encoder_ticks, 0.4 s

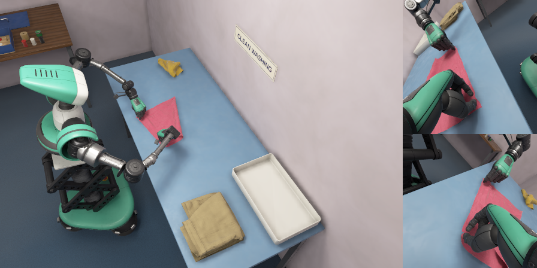R joints 77 48 -77 87 110 -72 -73, 498 -142 813, 1 -1 -100, -24 97 -1, 0, tips 16 38 123, 17 56 124, 7 44 65, -10 41 59, -21 40 53. L joints 103 63 -114 116 104 -38 -37, 428 130 814, 1 0 -100, -22 98 0, 0, tips 16 -37 123, 16 -60 124, 6 -44 68, -10 -40 60, -21 -40 55. Torso joints 207. Base. Camera 190 -1274 2320, 28 57 -77, 91 -42 2
2924,2591,1172,3037,3298,1234,1217,0,16,38,123,17,56,124,7,44,65,-10,41,59,-21,40,53,3223,2765,754,3372,3233,1616,1630,0,16,-37,123,16,-60,124,6,-44,68,-10,-40,60,-21,-40,55,207,0,0,2048

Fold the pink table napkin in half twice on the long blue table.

2922,2588,1170,3032,3296,1234,1214,6,15,32,125,15,61,126,6,44,72,-10,40,65,-21,39,59,3220,2762,751,3368,3232,1615,1628,5,15,-33,124,15,-62,126,7,-44,72,-9,-40,65,-21,-39,59,207,0,0,2048
